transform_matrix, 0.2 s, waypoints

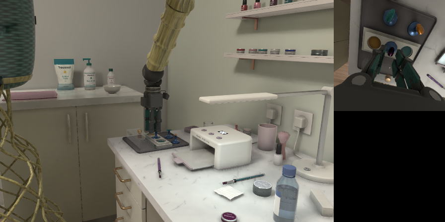R 616 -75 69, 0 0 -100, -3 -100 0, 27. Camera 126 -1118 394, 46 86 -22, 88 -47 1
matrix: 1.000 -0.029 0.001 0.616 -0.029 -1.000 0.003 -0.075 0.001 -0.003 -1.000 0.069; gripper: 0.027

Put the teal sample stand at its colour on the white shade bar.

matrix: 0.994 -0.105 0.001 0.631 -0.105 -0.994 0.003 -0.068 0.001 -0.003 -1.000 0.086
